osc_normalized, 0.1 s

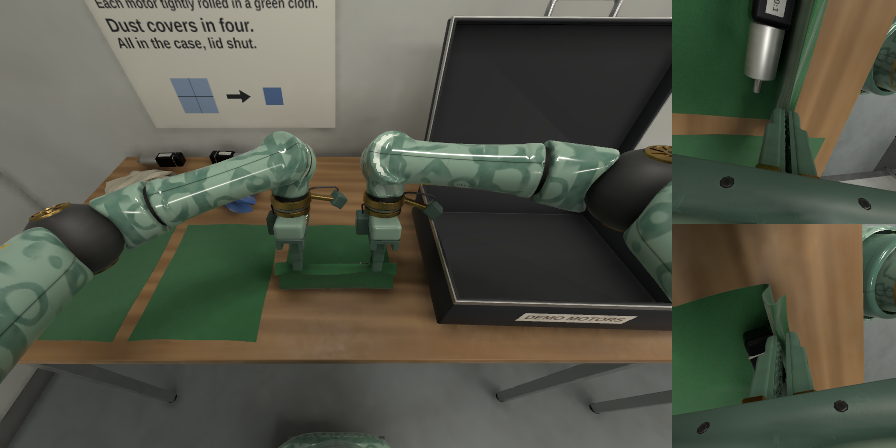R 442 -81 88, -29 1 -96, -96 0 29, 6. L 443 76 85, -30 0 -95, -95 0 30, 2. Base. Head 0 49. Camera 164 0 522, 66 0 -75, 0 -100 0

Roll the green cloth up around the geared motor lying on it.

[0.034, -0.002, -0.008, -0.006, 0.042, 0.000, 0.92, 0.035, -0.001, -0.005, 0.006, 0.048, 0.000, 0.95, 0.000, 0.000, 0.000, 0.000, 0.000]
